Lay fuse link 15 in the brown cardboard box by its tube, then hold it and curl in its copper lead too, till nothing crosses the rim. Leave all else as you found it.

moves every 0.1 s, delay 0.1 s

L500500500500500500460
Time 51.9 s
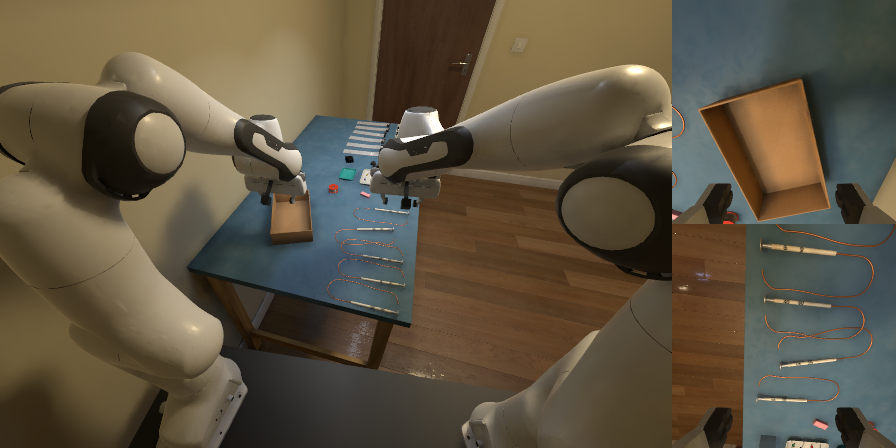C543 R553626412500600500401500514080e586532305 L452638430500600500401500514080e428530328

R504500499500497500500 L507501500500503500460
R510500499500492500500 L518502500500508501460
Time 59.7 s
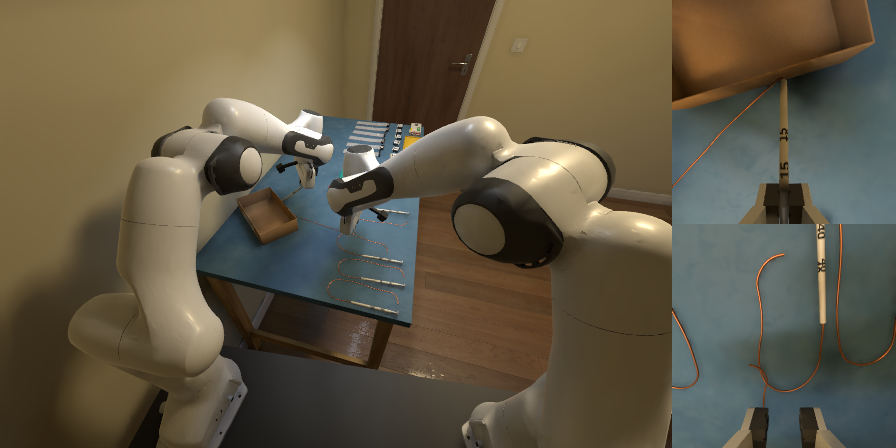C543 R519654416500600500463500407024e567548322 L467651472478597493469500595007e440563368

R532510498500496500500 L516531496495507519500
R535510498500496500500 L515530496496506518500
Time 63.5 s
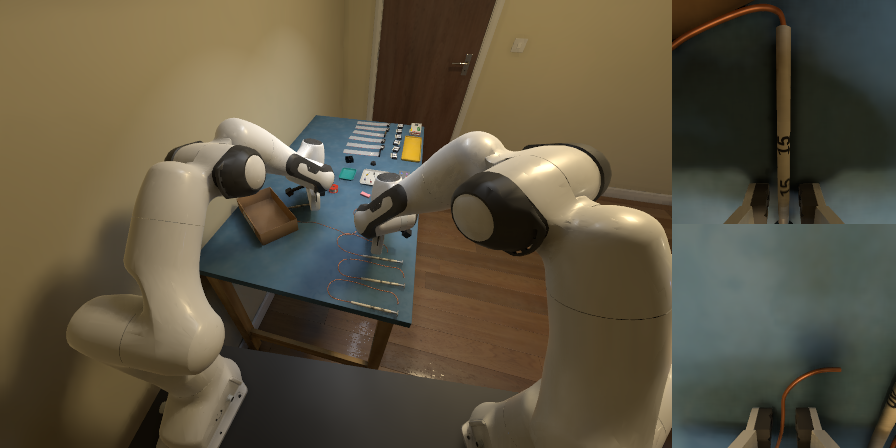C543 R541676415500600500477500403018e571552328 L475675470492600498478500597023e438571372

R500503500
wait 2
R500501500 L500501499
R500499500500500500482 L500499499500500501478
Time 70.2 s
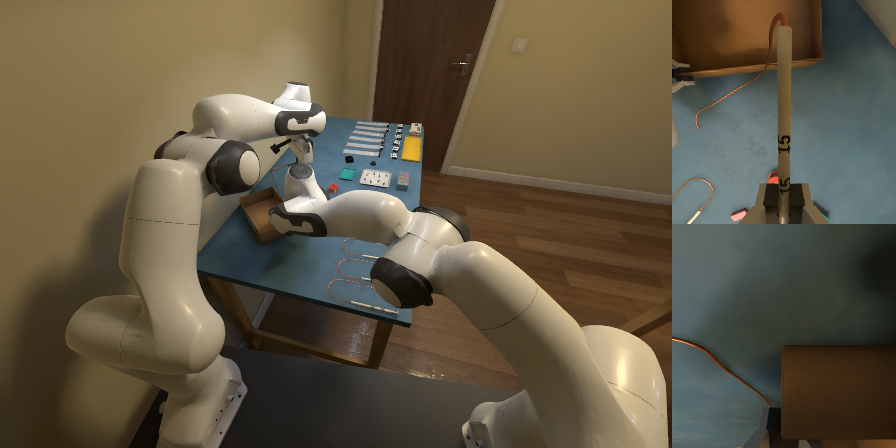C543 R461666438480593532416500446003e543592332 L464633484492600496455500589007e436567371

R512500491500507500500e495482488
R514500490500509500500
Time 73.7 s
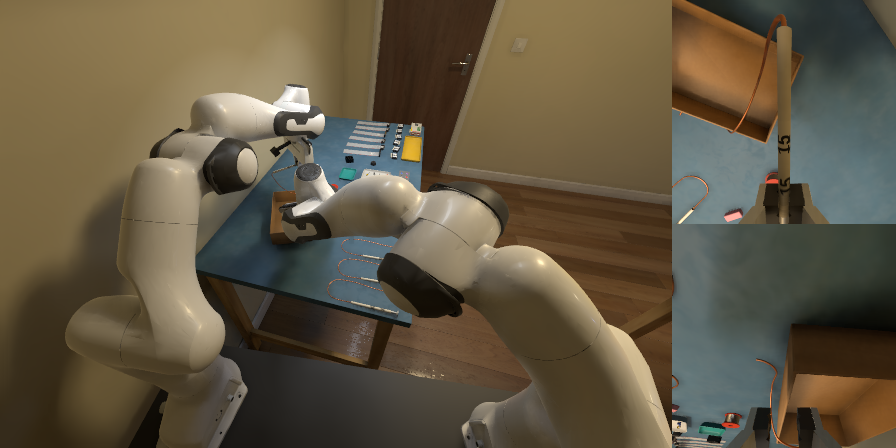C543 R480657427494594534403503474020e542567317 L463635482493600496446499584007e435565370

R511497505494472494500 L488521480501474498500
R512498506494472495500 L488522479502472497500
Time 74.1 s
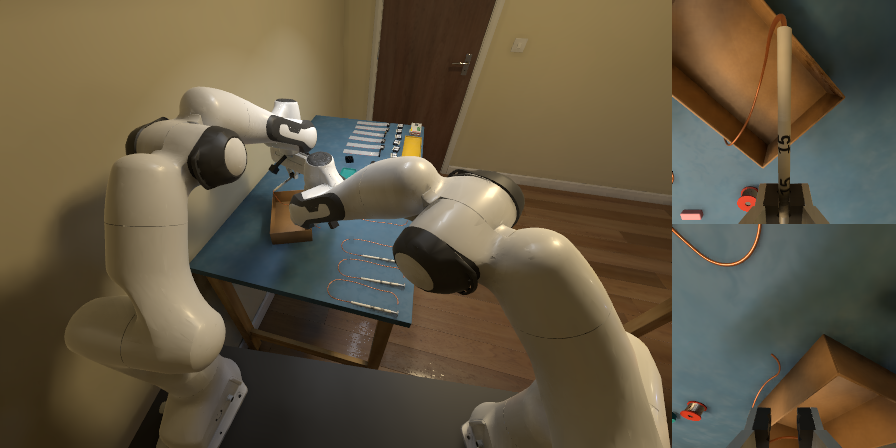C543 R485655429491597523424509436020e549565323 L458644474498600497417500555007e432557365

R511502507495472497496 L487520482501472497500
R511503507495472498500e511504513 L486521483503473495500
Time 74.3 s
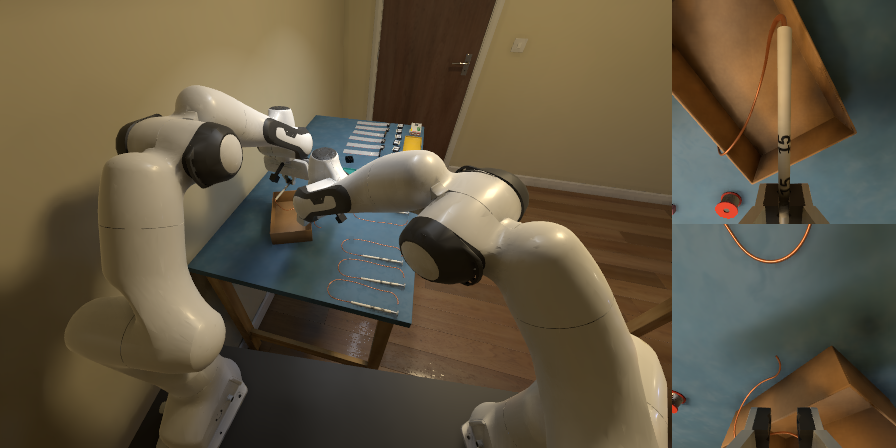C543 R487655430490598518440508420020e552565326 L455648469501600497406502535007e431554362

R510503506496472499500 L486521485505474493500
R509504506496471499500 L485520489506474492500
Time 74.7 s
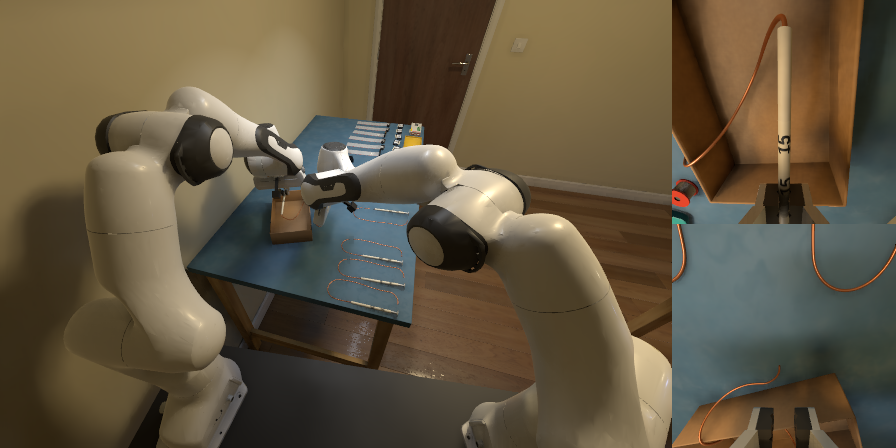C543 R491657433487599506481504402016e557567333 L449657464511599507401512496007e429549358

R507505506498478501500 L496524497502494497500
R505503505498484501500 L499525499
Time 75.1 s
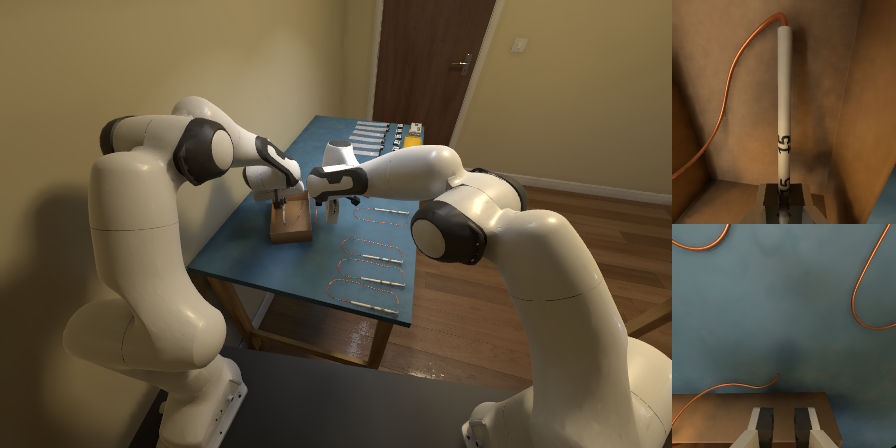C543 R494659435485599498513500401016e561571338 L447668462514598511402516488007e428552361

L500504500
hold
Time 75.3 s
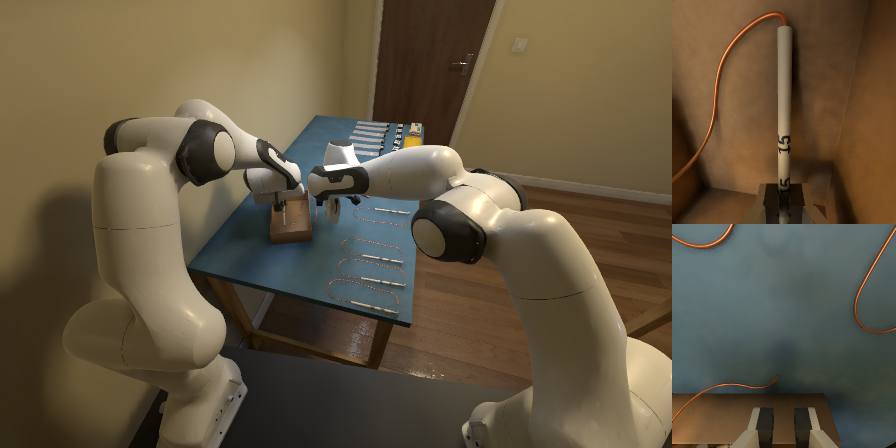C543 R494659435485599497514500401016e561572339 L447669463514598511402516488007e428553362

hold
hold
R494508502501501499503 L500500500500499500500
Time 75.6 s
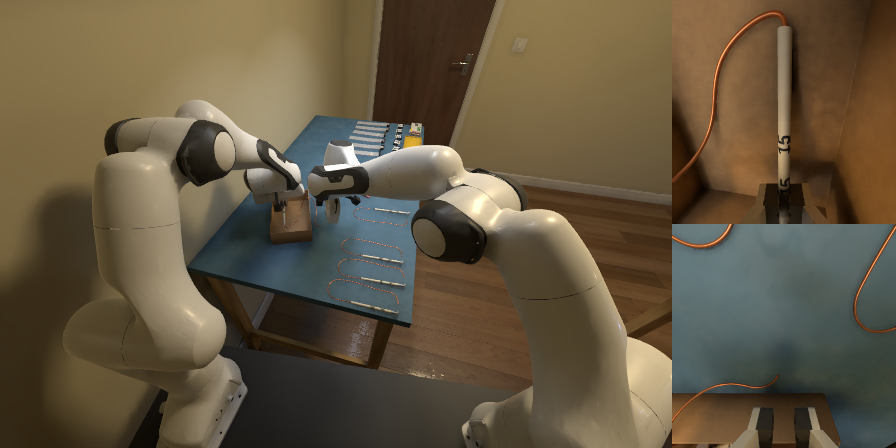C543 R494659435484599498514500401016e561572338 L447669463514598511402516488007e428553362

R487517503501502497500
R482526503500502496500
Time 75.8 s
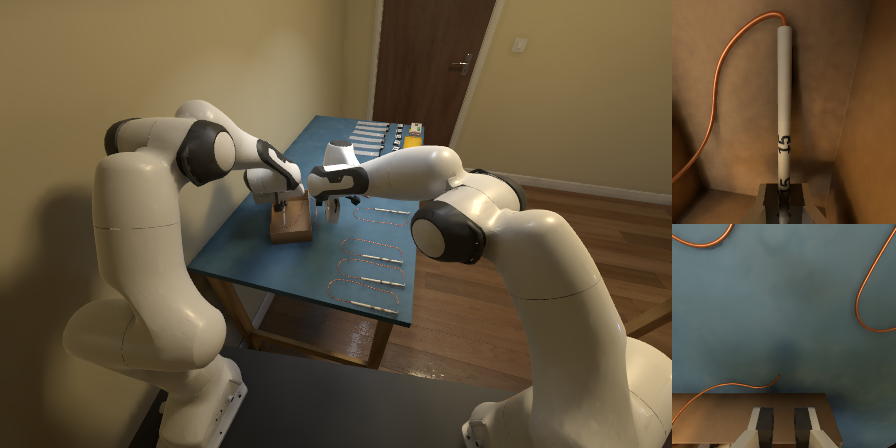C543 R493660436485599499513501401016e560573339 L447669463514598511402516487007e428553362

R481528504500502496500
R486526502
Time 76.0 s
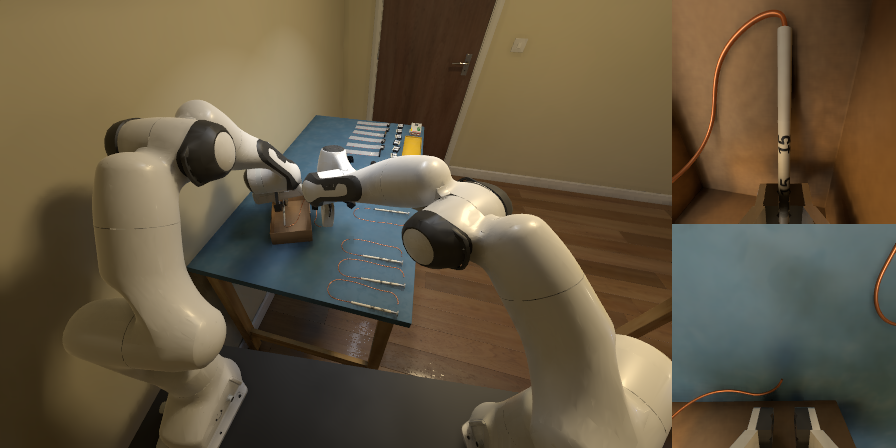C543 R489665436488599499511500401019e557580340 L447669463514598511402516487007e428553362

R491521500501500499500
R497511501
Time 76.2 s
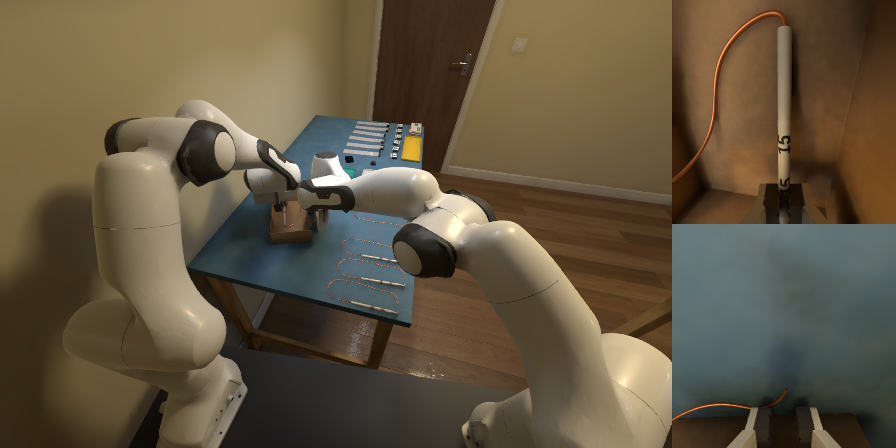C543 R486672436490600498510499401019e555587341 L447670462514598511402516487007e428553362

R499507500 L500500500
R500503500
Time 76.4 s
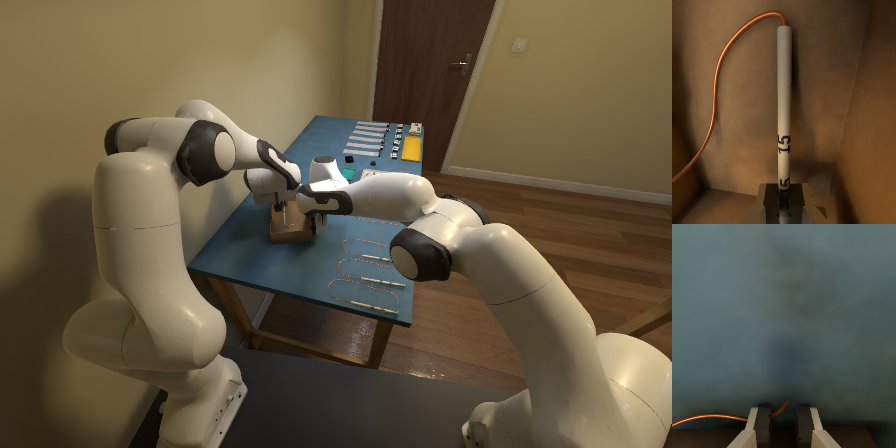C543 R485674437491600499510500401019e554590341 L447669463514598511402516487007e428553362

R500502500
R500502500
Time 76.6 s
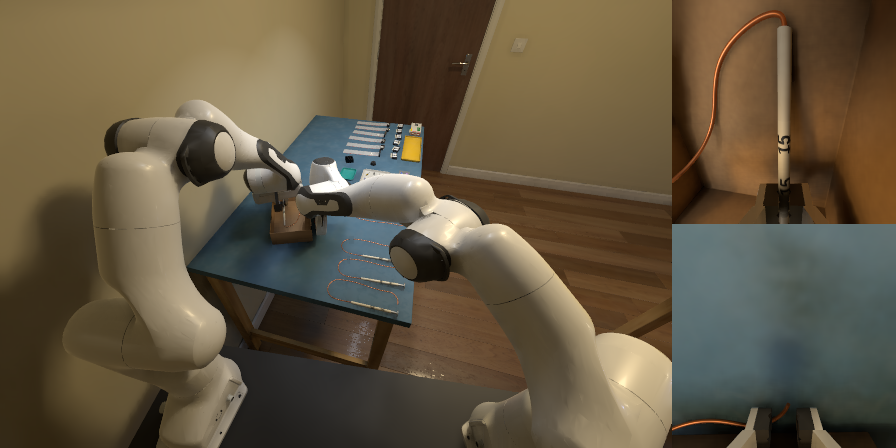C543 R485675437490600499510500401019e554590341 L447669463514598511402516487007e428553362

R500503500
hold
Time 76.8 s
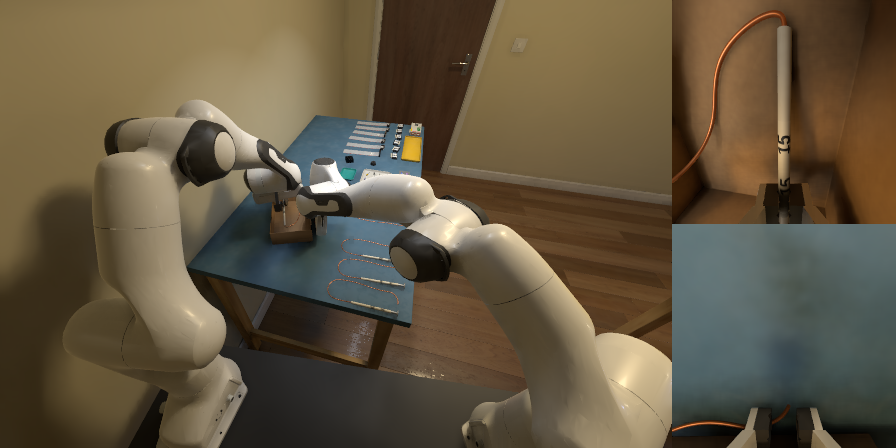C543 R485675437490600499510500401019e554590342 L447669463514598511402516487007e428553362

hold
R500501500
R500499500500500500481
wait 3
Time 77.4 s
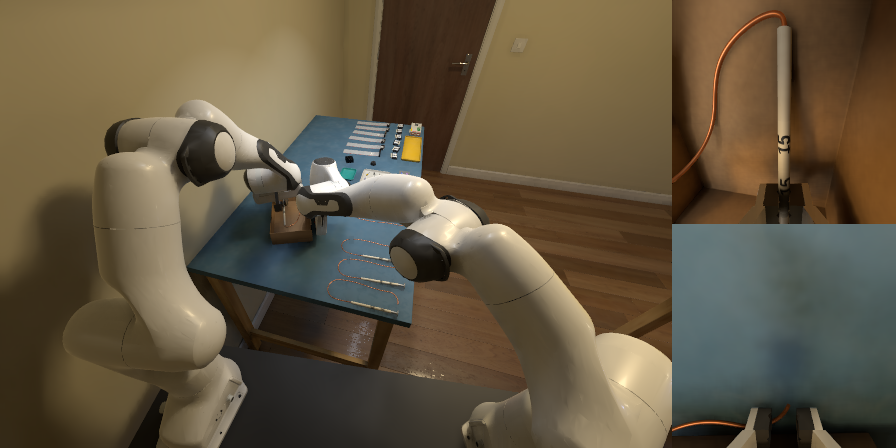C543 R485675437490600499510500401019e554590342 L447669463514598511402516487007e428553362

hold
hold
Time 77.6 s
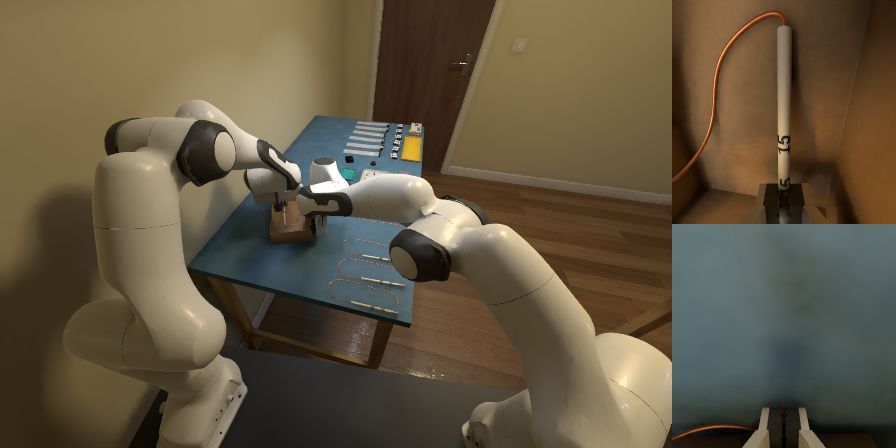C543 R485675437490600499510500401002e554590342 L447669463514598511402516487007e428553362

R500498500
R501490499500501503500
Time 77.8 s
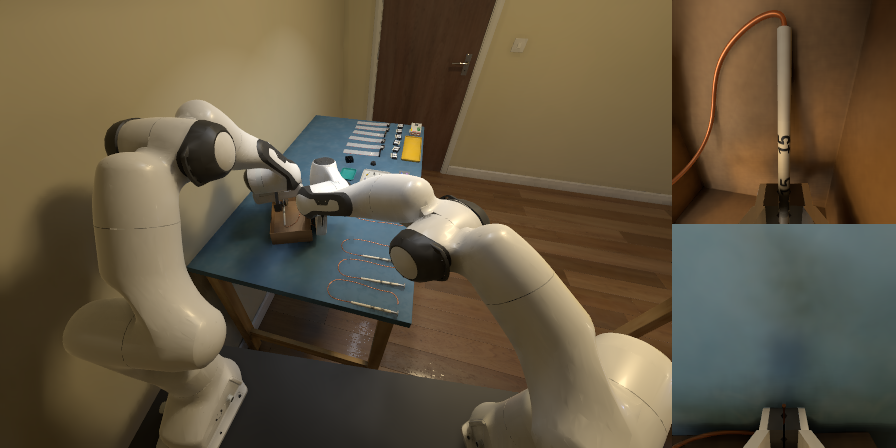C543 R485675437490600499510500401002e554590342 L447669463514598511402516487007e428553362

R502479498500503507500
R502466497499504510500
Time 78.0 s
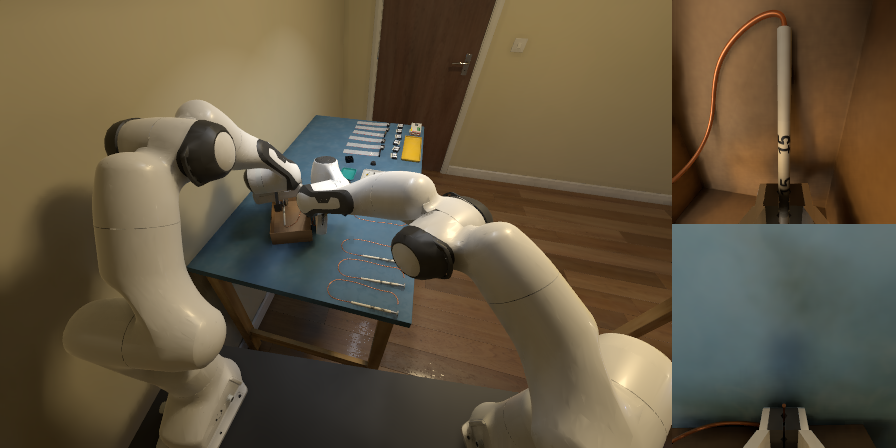C543 R485672436487599499509501400002e555588341 L447669462514598511402516487007e428553362

R501459495499505512500
R500453494500506513500e514460489
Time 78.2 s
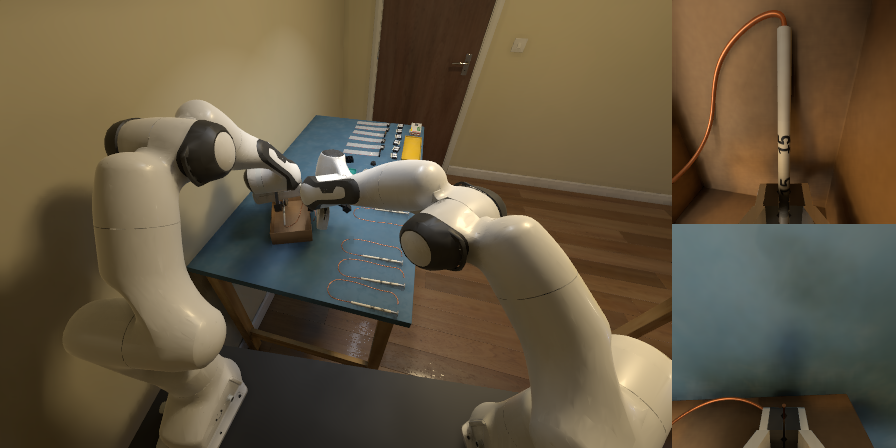C543 R486664436479598499506500400002e558580340 L447669462514598511402516487007e428553362

R498451493500506512500
R495450492501507511500
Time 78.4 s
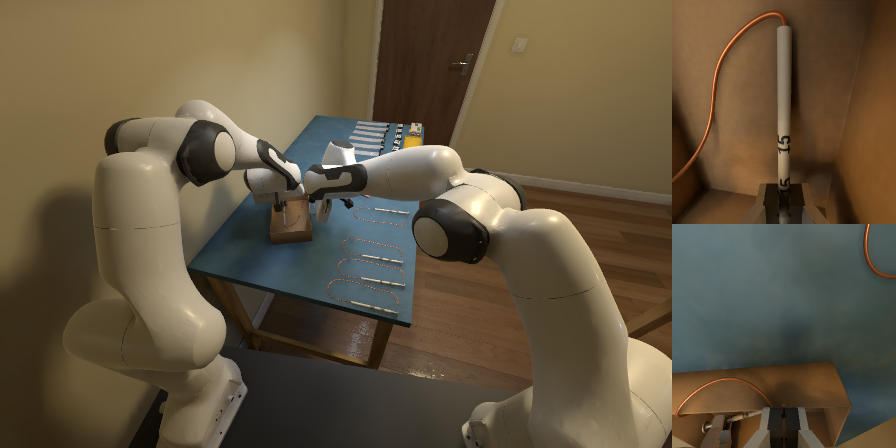C543 R486654434469595501500501400002e561571338 L447669463514598511402516487007e428553362

R495449491501508510500
R493448490500508510500
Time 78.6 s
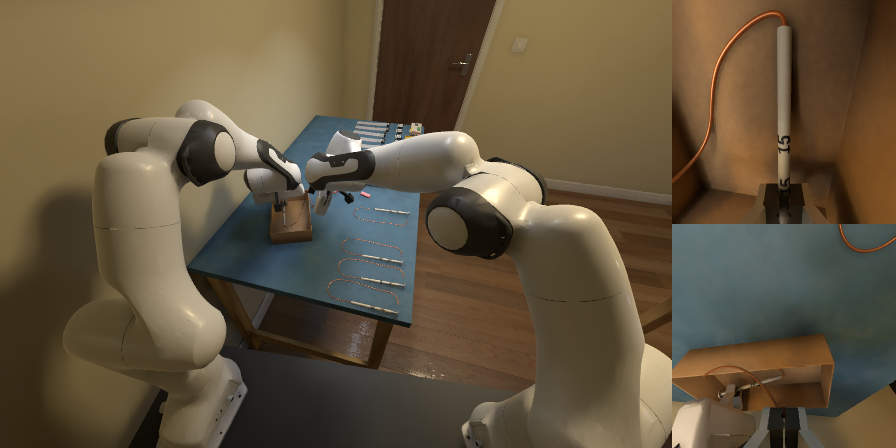C543 R485643432462592504494502400002e564563335 L447669463514598511402516487007e428553362

R491449491500507511500
R490455491500508511500
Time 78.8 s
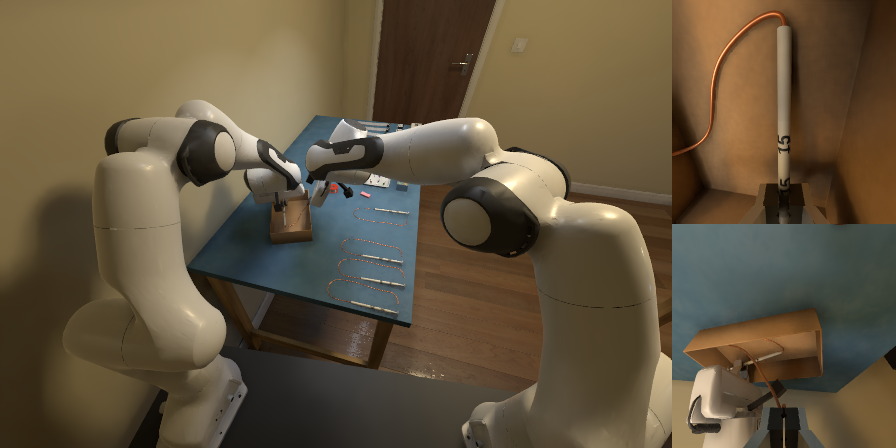C543 R483631430455589507488502401001e567557331 L447669463514598511402516487007e428553362

R487460489501508511500
R485471490501506509500
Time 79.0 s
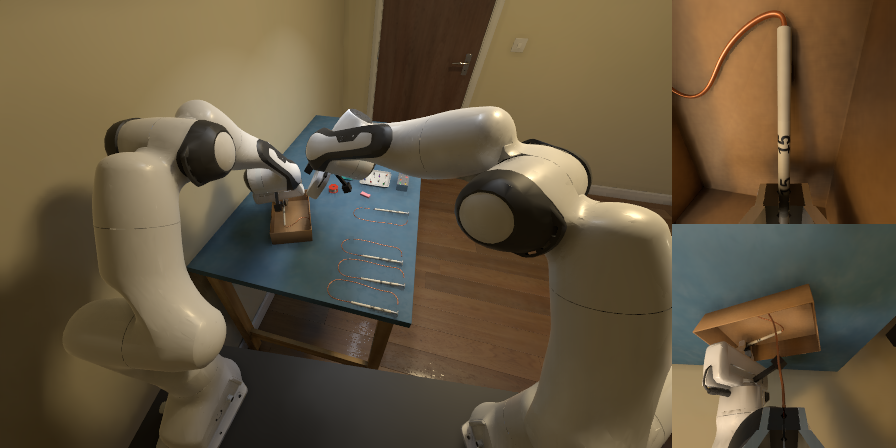C543 R480621428448585510482501402001e569552327 L447669463514598511402516487007e428553362

R488482494501505506500
R493493497500502503500
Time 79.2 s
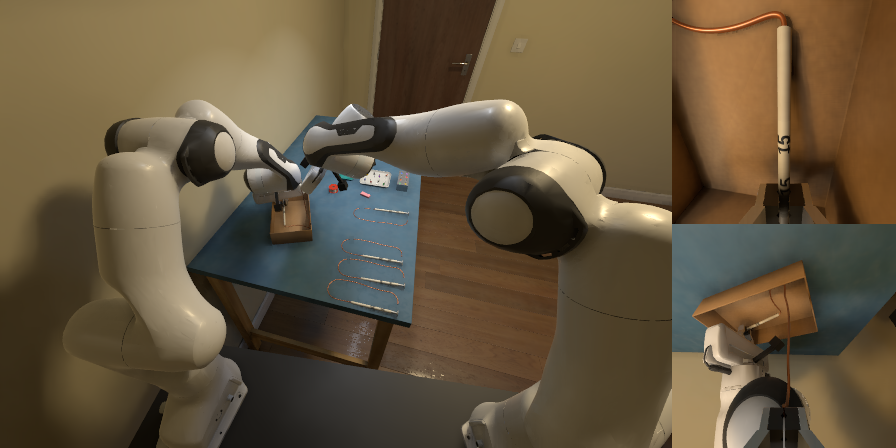C543 R477615426443581514477500403001e570548324 L447669463514598511402516487007e428553362

R497497498500500502500
hold
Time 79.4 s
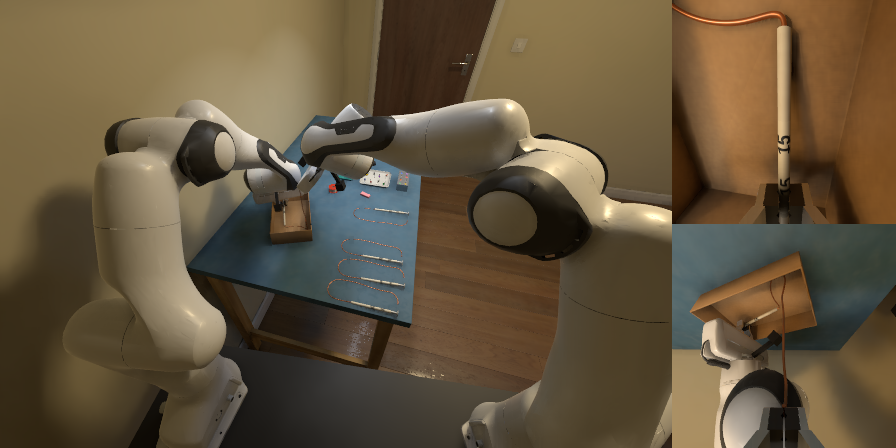C543 R476614425442580514476500403001e570548324 L447669463514598511402516487007e428553362

hold
hold
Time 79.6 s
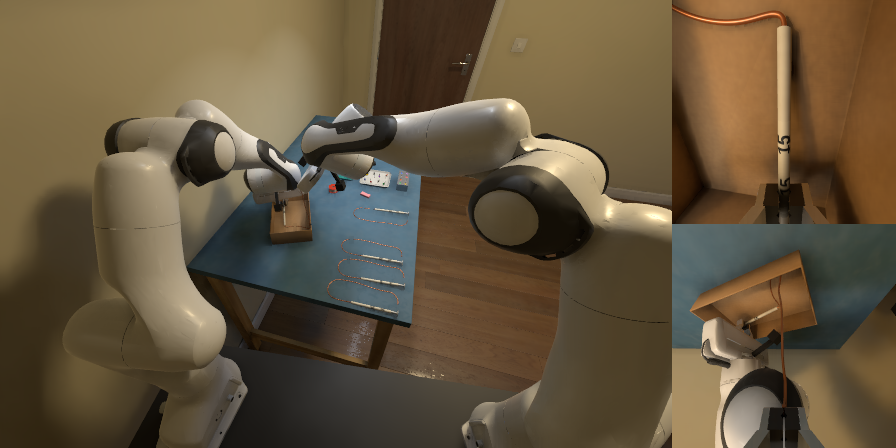C543 R476614425441580514476500403001e571548324 L447669463514598511402516487007e428553362

hold
hold
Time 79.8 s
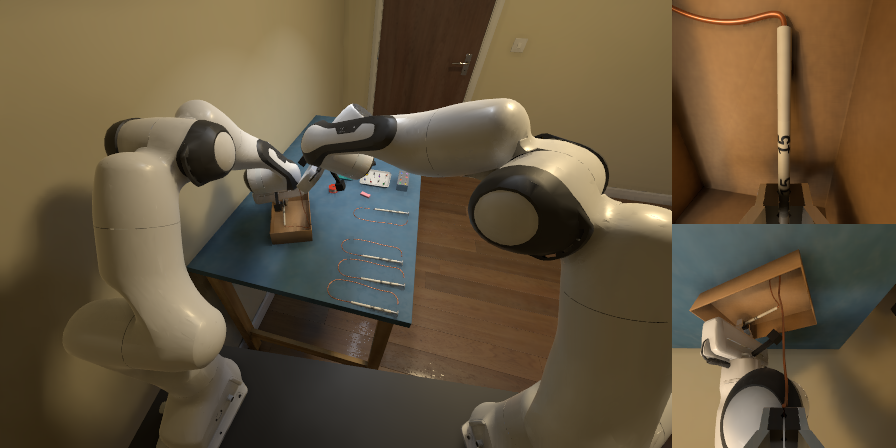C543 R476614425441580514476500403001e570548324 L447669463514598511402516487007e428553362

hold
hold
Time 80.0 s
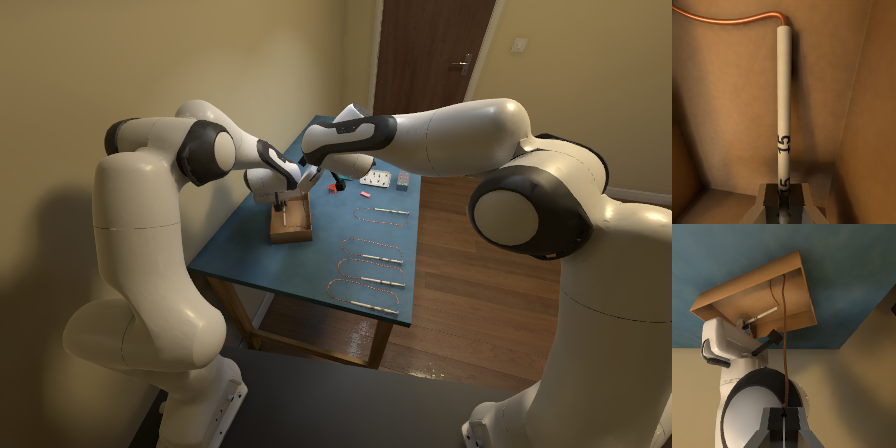C543 R476614425441580514476500403001e571548324 L447669463514598511402516487007e428553362

hold
hold
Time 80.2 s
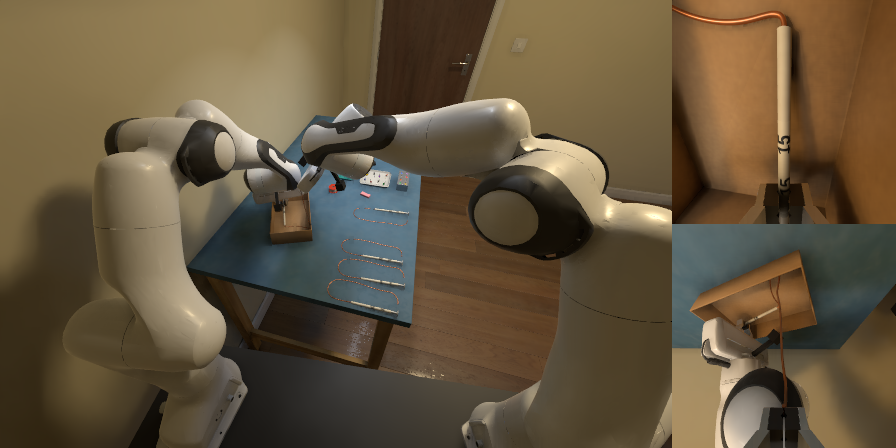C543 R476614425441580514476500403001e571548324 L447669463514598511402516487007e428553362

hold
hold
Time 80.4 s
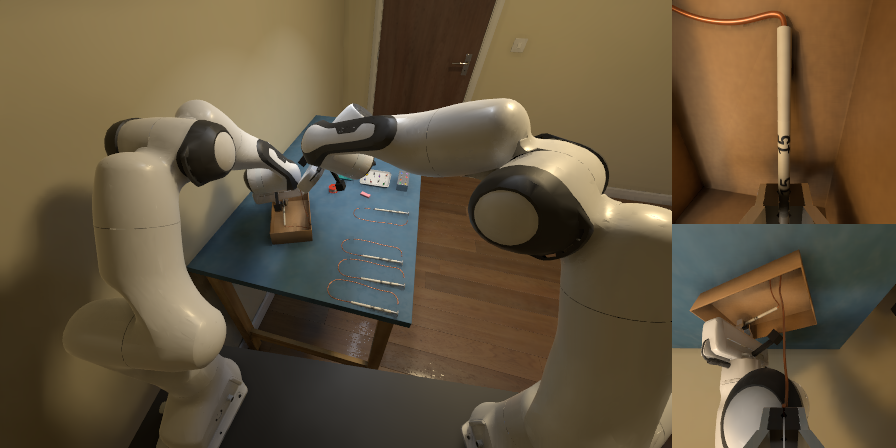C543 R476614425441580514476500403001e571548324 L447669463514598511402516487007e428553362

hold
hold
